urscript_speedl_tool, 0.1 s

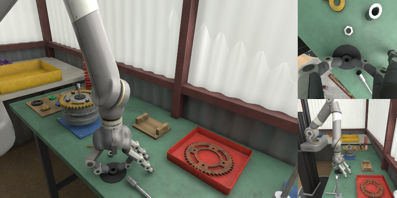R -93 491 472, 0 100 0, 97 0 26, 24, tips 0 -27 158, 30 118 162, 0 21 160, -30 116 164. Base. Camera 1243, 2 44 90, 100 -5 0

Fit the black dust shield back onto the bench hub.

speedl(in_tool([0.000, 0.000, 0.000, 0.00, 0.00, 0.00]), a=5)
rq_move(240)
set_thumb([0.000, 0.011, -0.001])
set_index([0.000, -0.019, 0.011])
set_middle([0.000, -0.013, -0.010])
set_ring([0.000, -0.023, 0.016])
set_base([0.000, 0.000, 0.00])
